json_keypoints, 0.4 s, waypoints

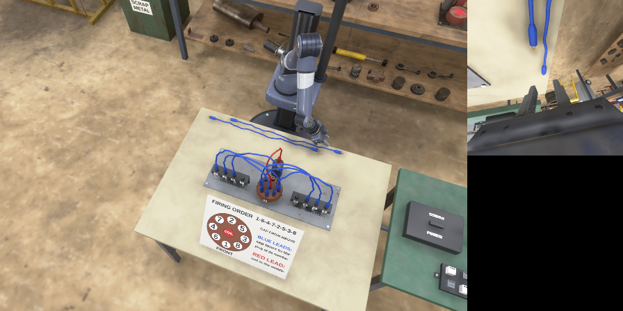R 355 294 110, -19 61 -77, -96 -29 1, 34. Base. Camera 1329 211 1529, -45 -20 -87, -37 93 -3
{"arm": {"points": [377.9, 220.8, 201.6, 381.3, 302.1, 109.4, 329.1, 286.5, 109.7]}, "base": [0.0, 0.0, 0.000]}

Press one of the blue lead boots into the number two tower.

{"arm": {"points": [344.1, 237.9, 172.4, 366.6, 328.4, 92.1, 312.2, 325.8, 92.4]}, "base": [0.1, 0.2, 0.000]}
